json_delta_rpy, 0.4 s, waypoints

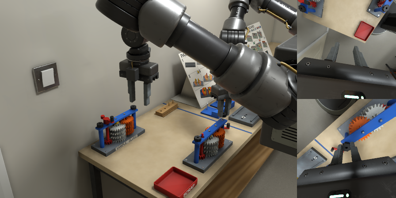R 366 -105 942, 0 0 -100, 39 92 0, 22. L 487 252 1098, 0 0 -100, -98 -18 0, 41. Base. Camera -69 867 1487, 58 -69 -42, -77 -64 -2

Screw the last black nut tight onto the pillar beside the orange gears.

{"right": {"position": {"x": 0.2, "y": 0.2, "z": -3.2}, "rotation": {"roll": 0.0, "pitch": 0.0, "yaw": 0.1}, "grip": 0.00}, "left": {"position": {"x": -0.1, "y": 0.0, "z": 0.0}, "grip": 0.38}}
